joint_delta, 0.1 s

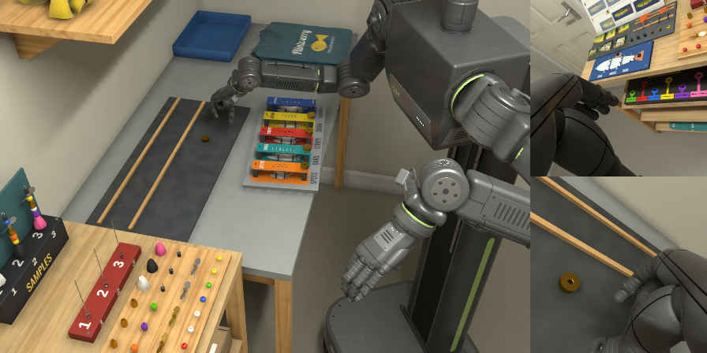R joints -2 30 16 95 9 -71 36, 447 -502 908, -1 1 -100, 69 -72 -1, 24, tips 13 14 104, 13 65 105, 5 37 62, -8 34 56, -18 33 50. L joints 116 104 -101 136 -109 77 -137, 381 389 1194, 0 0 -100, -99 -17 0, 81, tips 13 10 103, 18 -89 104, 3 -90 105, -11 -90 102, -24 -88 86. Torso joints 861. Base. Camera 698 927 1963, -19 -72 -67, -96 27 -2

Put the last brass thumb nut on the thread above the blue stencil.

R612500440346490575473501t500500500i500500500m501500500r500500500l500500499 L500502501501501501499500
